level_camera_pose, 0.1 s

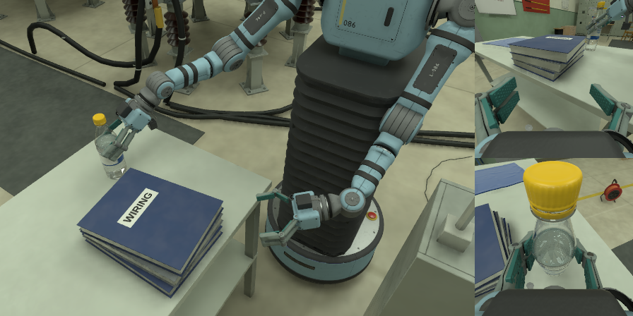R -371 686 761, -67 58 -46, -57 0 82, 62. L 53 746 556, -98 21 -4, -4 0 100, 120. Camera 804, 0 69 72, 100 0 0
R407671440433558454443500582062 L513686389402521496496500600120

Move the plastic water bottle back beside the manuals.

R407672440433558454443500582050
